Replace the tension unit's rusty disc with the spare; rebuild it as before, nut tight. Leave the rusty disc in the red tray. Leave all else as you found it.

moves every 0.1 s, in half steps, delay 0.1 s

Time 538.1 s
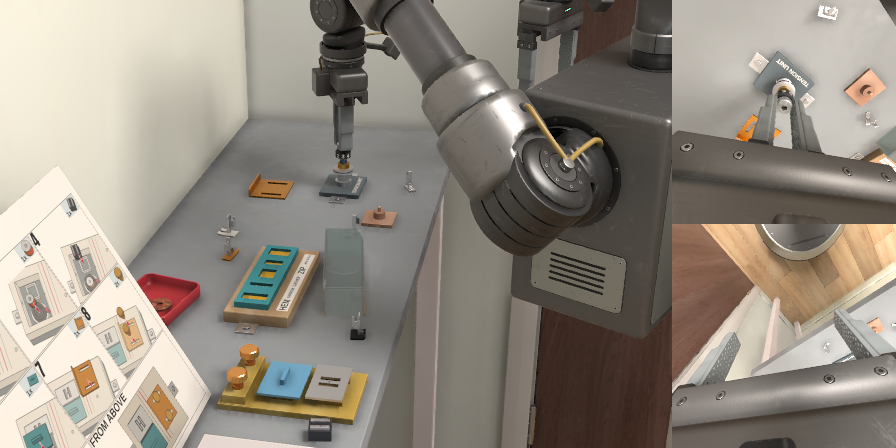C526 R570630638500600500439500421110e625539672 L496657650500600500515500401017e501567587

L500502500500608500500
L500502500500592500500
L500502500500578500500
L500502500500568500500e536480503
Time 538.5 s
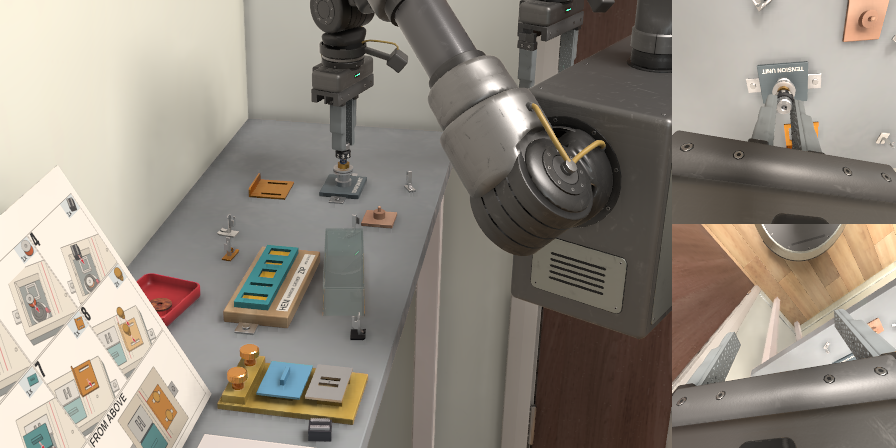C526 R570630638500600500439500421110e625539672 L496657650500600500445500416017e505564587

L500502500500542500500
L500500500500516500500
hold
hold
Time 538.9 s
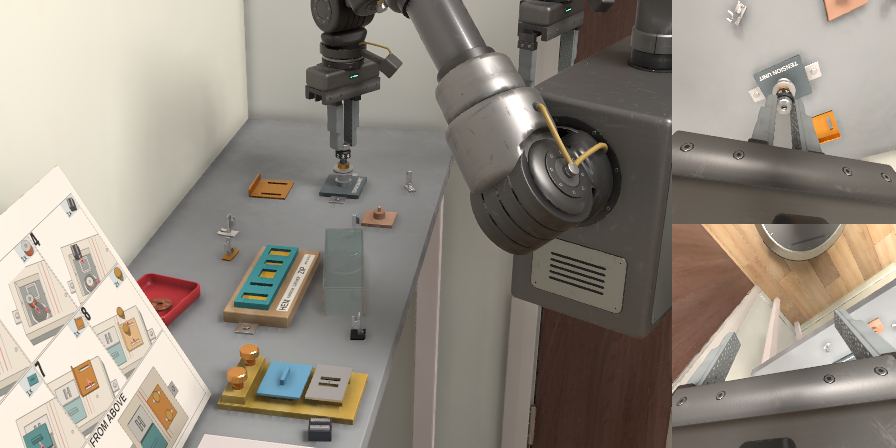C526 R570630638500600500439500421110e625539672 L496657650500600500425500434017e510561587

L500500500500498500510
L500500500500498500509
hold
hold
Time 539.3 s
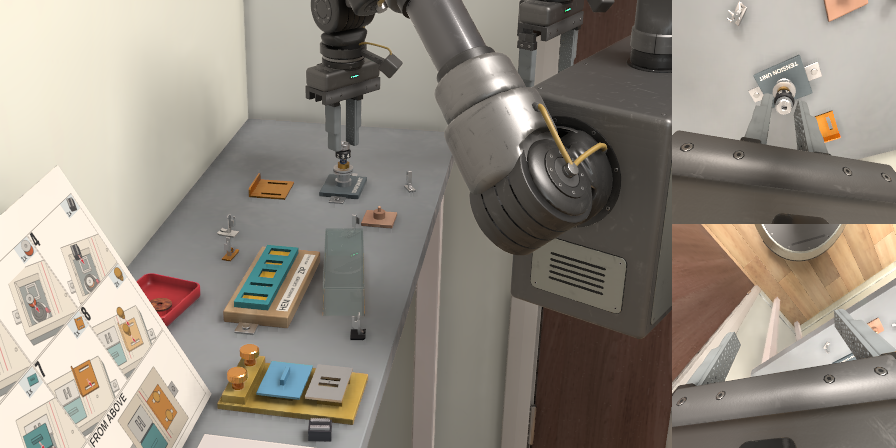C526 R570630638500600500439500421110e625539672 L496657650500600500426500433026e510561587

L500500500500496500500
L500500500500458500500
L500500500500416500500
L500500500500392500500e459524495
L499500498500386500500
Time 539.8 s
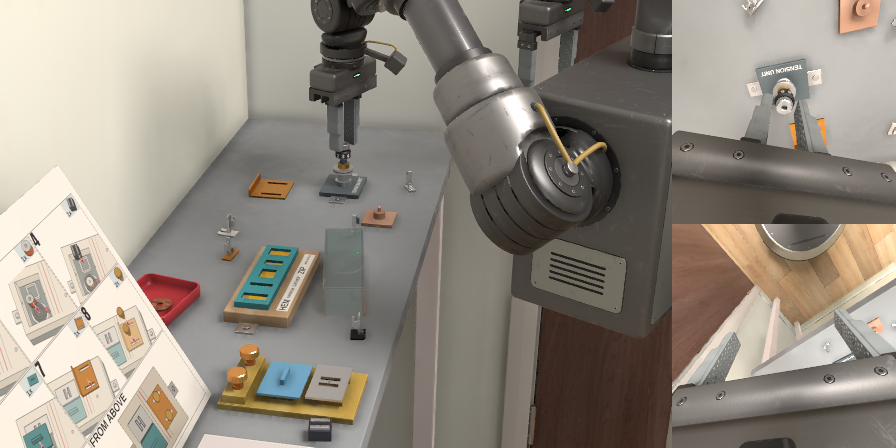C526 R570630638500600500439500421110e625539672 L496657650500600500449500414026e508562587

L499500498500386500500
L500500500500388500500
L500500500500388500500
L500500500500386500500
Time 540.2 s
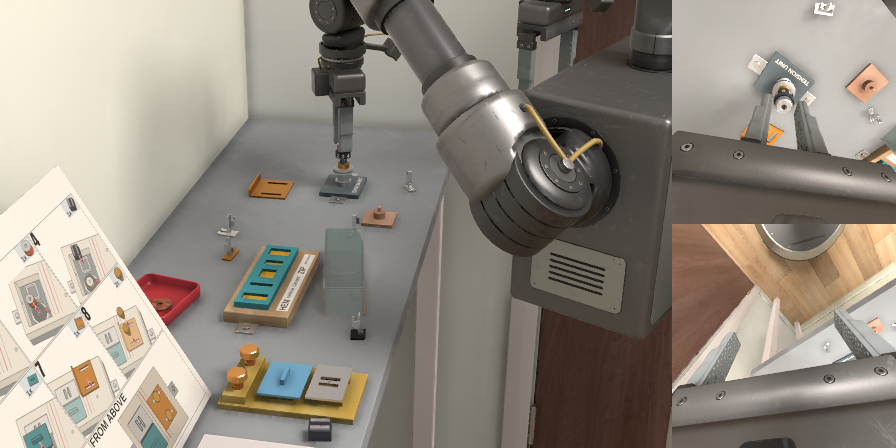C526 R570630638500600500439500421110e625539672 L496657650500600500529500404026e500567587

L500500500500386500500
L500500500500386500500
L502500499500388500500
L500500500500388500500
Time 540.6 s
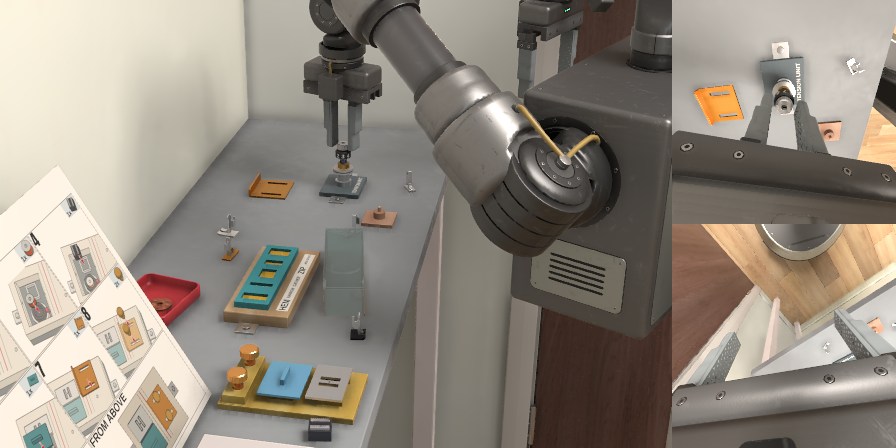C526 R570630638500600500439500421110e625539672 L496657650500600500591500458026e495572587

L500500500498386501500e493514505
L500502500498386501500e500506504
L502500499500386500500e501502502
L502500499500388500500e499500498
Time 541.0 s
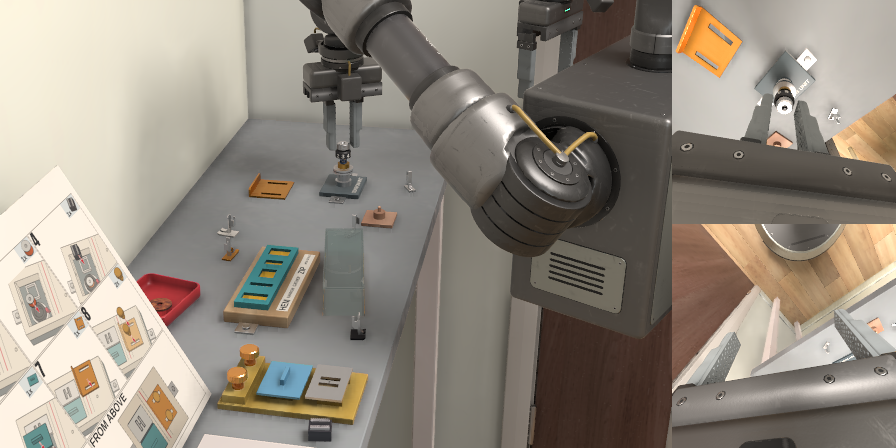C526 R570630638500600500439500421110e625539672 L496657650500600500592500539026e493576588

L500498500500388500500e504494498
L498500501500386500500
L500500500500386500500e498502501
L500500500500386500500e504496500
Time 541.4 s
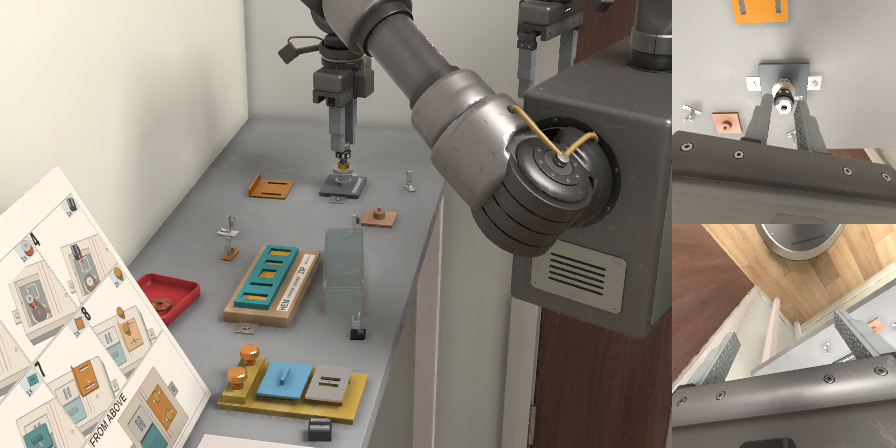C526 R570630638500600500439500421110e625539672 L496657650500600500534500594026e493576588

L501500497498386501500e506494500
L502500499500386500500e501502502
L500498500500388500500e500500500
L498500501500386500500e500498500
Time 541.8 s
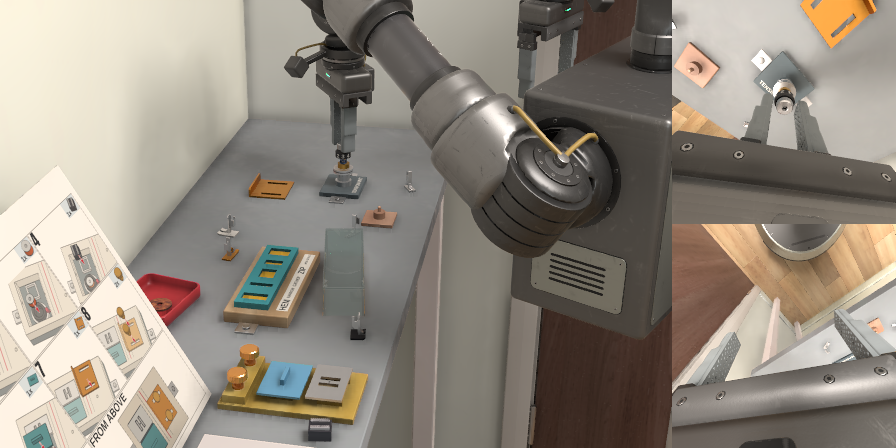C526 R570630638500600500439500421110e625539672 L496657650500600500453500588026e493576588

L500500500500386500500e498500501
L502500499500386500500e498502501
L500500500500386500500e502500499
L500500500500386500500e500502500
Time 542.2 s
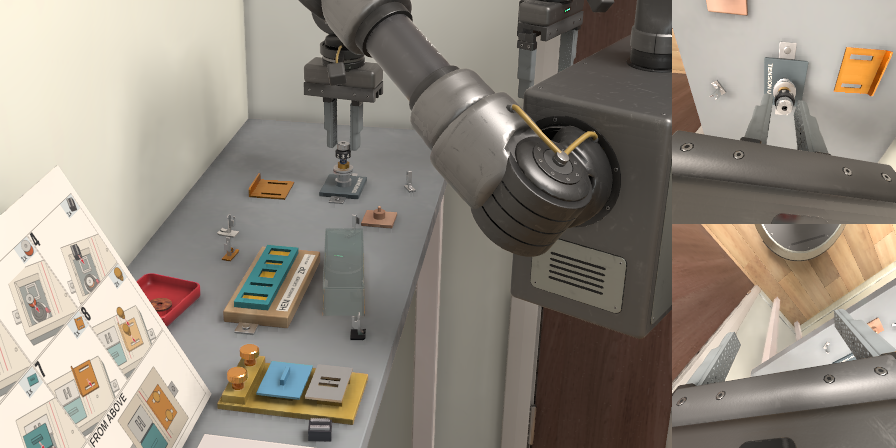C526 R570630638500600500439500421110e625539672 L496657650500600500403500524026e493576588

L500500500500386500500e498504501
L500500500500392500500e496504500
L499500498500428500500
L499500498500470500500
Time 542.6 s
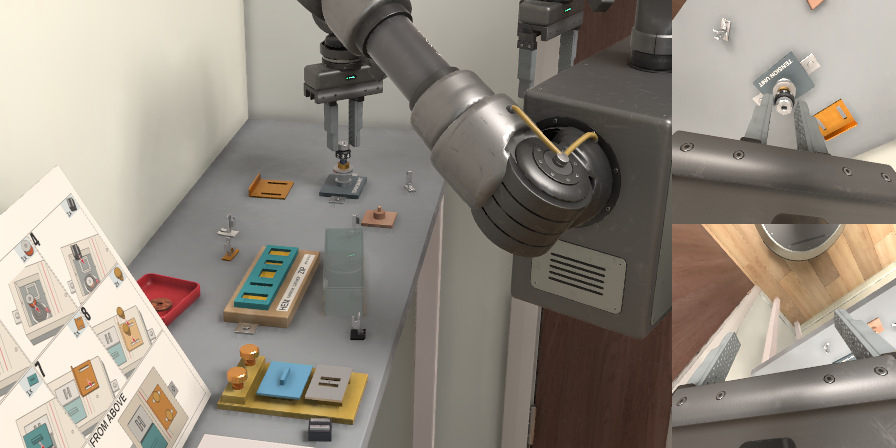C526 R570630638500600500439500421110e625539672 L496657650500600500416500446026e493576588

L500500500
hold
L500500500500502500474
hold
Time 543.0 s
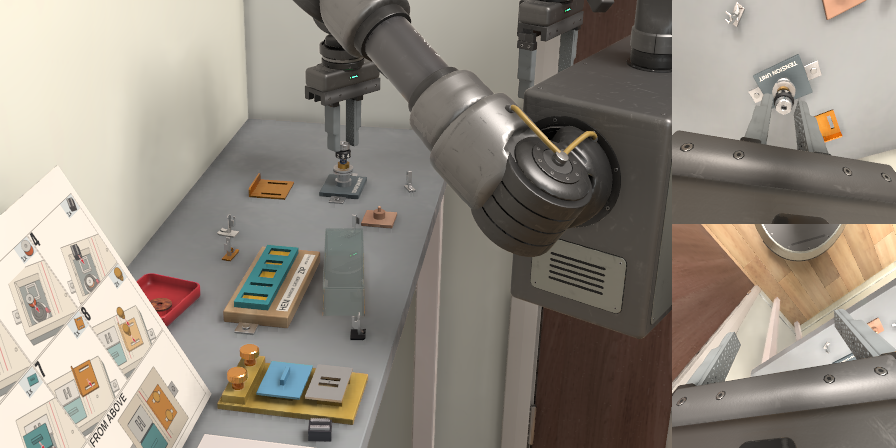C526 R570630638500600500439500421110e625539672 L496657650500600500424500435026e493577588

hold
hold
L499500498500504500500
L500500500500542500500
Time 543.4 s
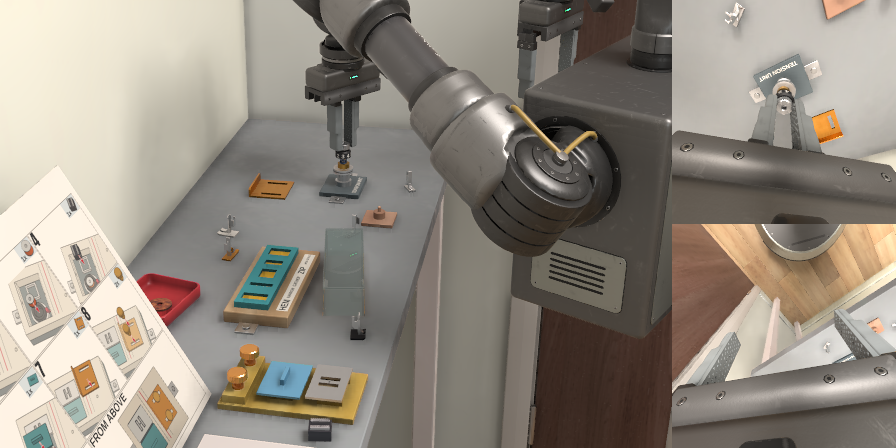C526 R570630638500600500439500421110e625539672 L496657650500600500423500436018e493577588

L500500500500584500500
L500500500500608500500e517476495
L499500498500612500500
L499500498500614500500
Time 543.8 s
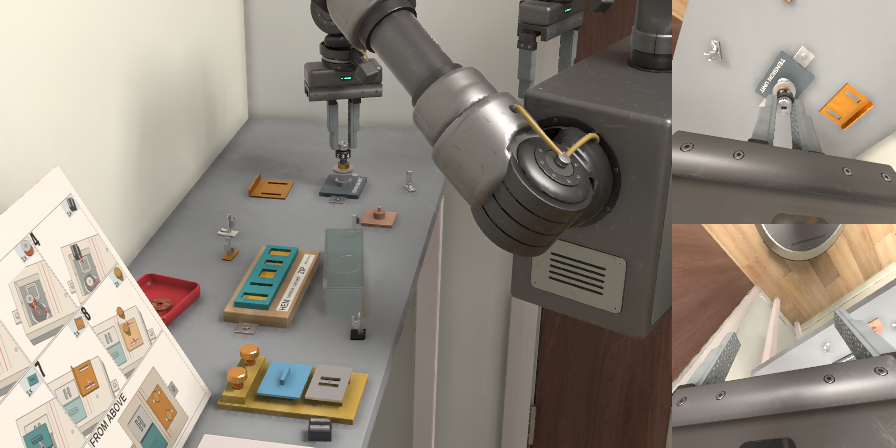C526 R570630638500600500439500421110e625539672 L496657650500600500400500492018e495574588

L499500498500614500500e522474495
L499500498500612500500
L499500498500612500500
L499500498500614500500e511490500
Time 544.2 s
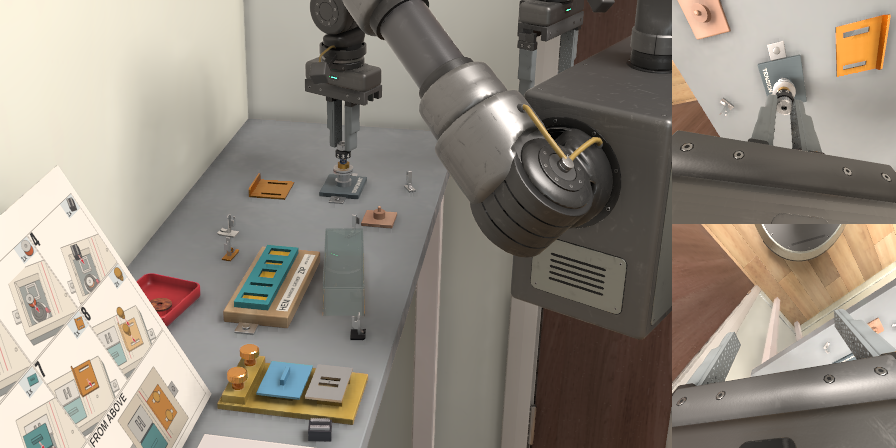C526 R570630638500600500439500421110e625539672 L496657650500600500427500568018e499569587

L499500498500614500500e505496502
L499500498500614500500e501500502
L499500498500614500500e498502501
L499500498500612500500e501500502
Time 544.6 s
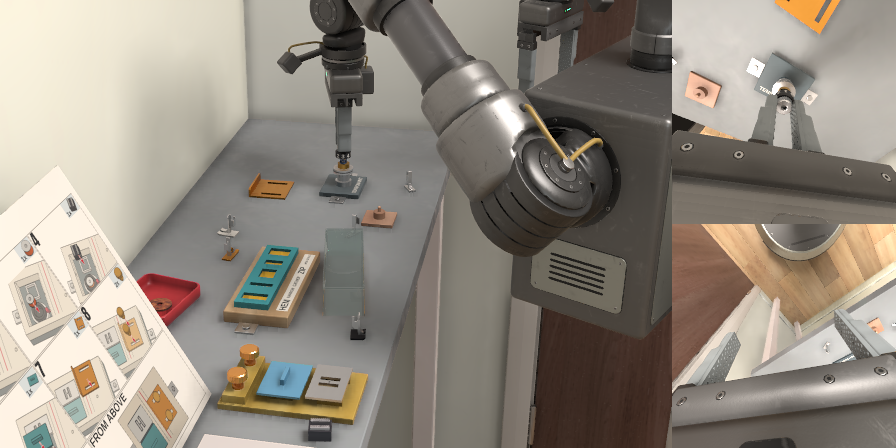C526 R570630638500600500439500421110e625539672 L496657650500600500502500600018e500567587

L500500500500612500500e503498501
L500500500500614500500e501500502
L500500500500616500500e498504501
L500500500500612500500e497502499
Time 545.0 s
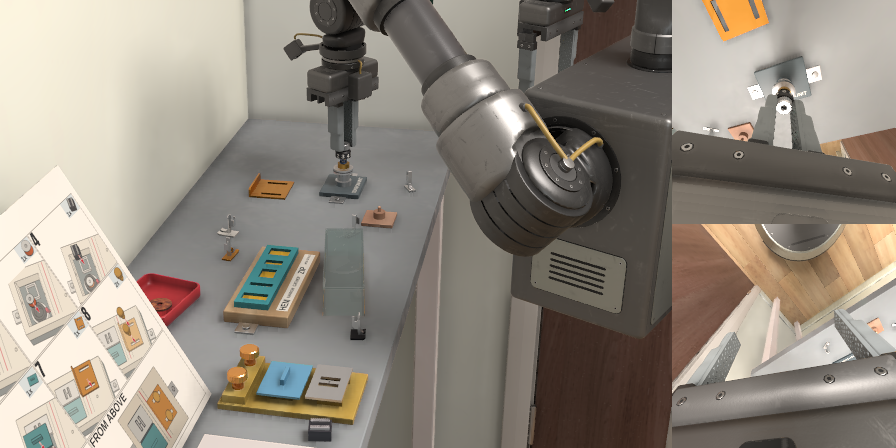C526 R570630638500600500439500421110e625539672 L496658650500600500575500566018e500567587

L500500500500612500500e500500500
L500500500500614500500e502498499
L500500500500614500500e500500500
L500500500500614500500e499500498
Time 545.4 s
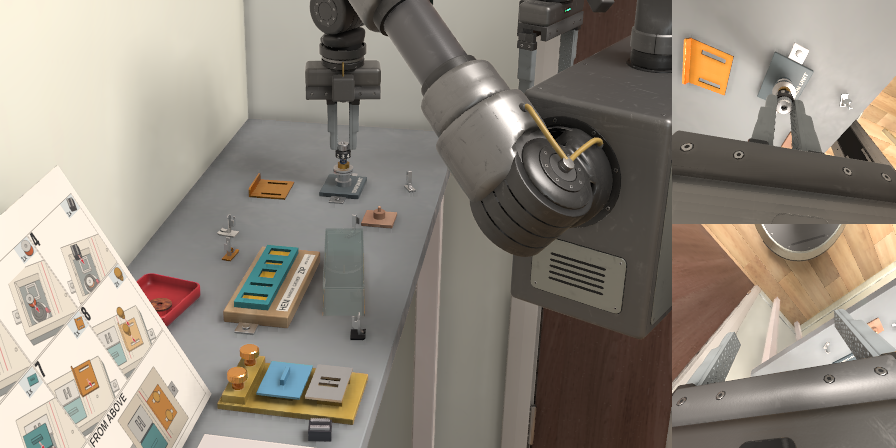C526 R570630638500600500439500421110e625539672 L496658650500600500599500489018e500567587

L500500500500614500500e502498499
L500500500500614500500e499500498
L500500500500612500500e497502499
L500500500500612500500e497502499
